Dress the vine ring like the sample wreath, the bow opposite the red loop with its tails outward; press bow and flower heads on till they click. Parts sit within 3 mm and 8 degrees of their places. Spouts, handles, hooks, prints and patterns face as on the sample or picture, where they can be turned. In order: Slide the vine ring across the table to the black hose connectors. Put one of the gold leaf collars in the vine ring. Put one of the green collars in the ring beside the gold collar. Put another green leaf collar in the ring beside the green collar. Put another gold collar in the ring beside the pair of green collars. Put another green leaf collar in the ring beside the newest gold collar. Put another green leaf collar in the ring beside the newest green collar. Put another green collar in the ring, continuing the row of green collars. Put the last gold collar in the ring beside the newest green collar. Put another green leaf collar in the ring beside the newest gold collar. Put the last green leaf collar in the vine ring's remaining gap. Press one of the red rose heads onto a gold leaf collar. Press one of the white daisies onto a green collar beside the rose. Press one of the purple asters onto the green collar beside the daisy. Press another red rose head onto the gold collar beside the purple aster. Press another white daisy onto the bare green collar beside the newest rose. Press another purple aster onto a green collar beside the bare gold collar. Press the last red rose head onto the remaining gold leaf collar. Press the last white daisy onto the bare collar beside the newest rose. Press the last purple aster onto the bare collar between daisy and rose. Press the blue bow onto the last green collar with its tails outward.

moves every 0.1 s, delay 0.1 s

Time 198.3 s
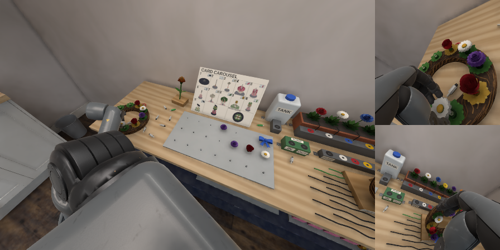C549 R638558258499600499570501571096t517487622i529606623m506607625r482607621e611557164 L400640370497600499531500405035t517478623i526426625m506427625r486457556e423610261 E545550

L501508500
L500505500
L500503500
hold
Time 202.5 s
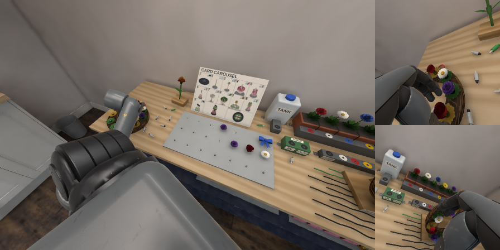C549 R638558258499600499570501571096t517487622i529606623m506607625r482607621e611557164 L432626371496600500524501403048t516485624i526421625m506421625r487460566e428614267 E545550

L554500501500504500500
L555500501500504499500e512506515
L554500501499504499500
L554500501499504499500
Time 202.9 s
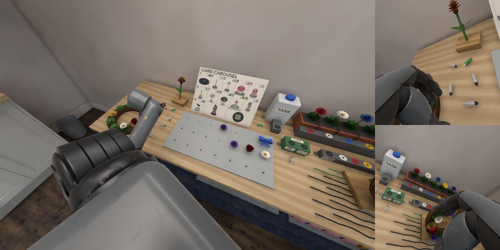C549 R638558258499600499570501571096t517487622i529606623m506607625r482607621e610557164 L456625372497600500519501402048t516485624i526421625m506421625r487460566e434617274 E545550

L554500502500505499500
L554500501500505500500
L554500501500504500500
L555500501500504499500
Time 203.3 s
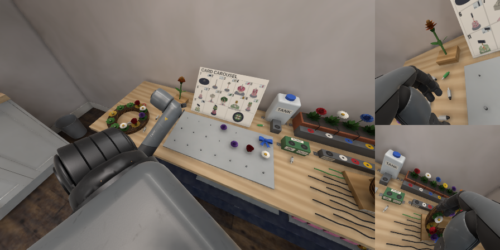C549 R638558258499600499570501571096t517487622i529606623m506607625r482607621e611557164 L480626373497600500513501401048t516485624i526421625m506421625r487460566e442620283 E545550

L554500501500504499500
L553500501500504499500
L554500501500505499500
L555500501500505499500e528498521
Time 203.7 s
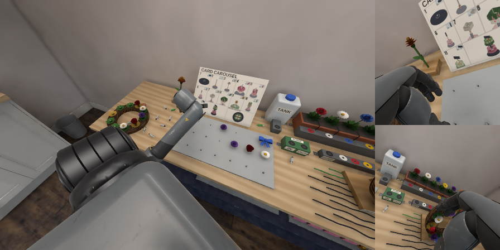C549 R638558258499600499570501571096t517487622i529606623m506607625r482607621e610557164 L500626373497600500508501400048t516485624i526421625m506421625r487460566e451621290 E545550

L554500501500504500500e529496521
L554501501500504500500
L554502501500504499500
L554505501500503499500
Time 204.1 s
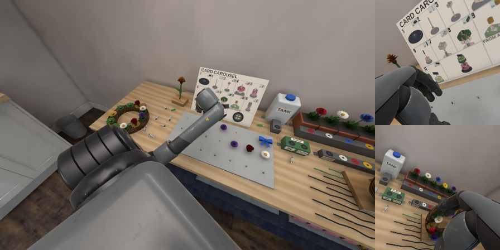C549 R638558258499600499570501571096t517487622i529606623m506607625r482607621e610557164 L527626374497600500500500400048t516485624i526421625m506421625r487460566e468619300 E545550

L553510501500503499500
L549519500500503499500
L542526500500503499500e516493508
L530531501500503499500e507495507
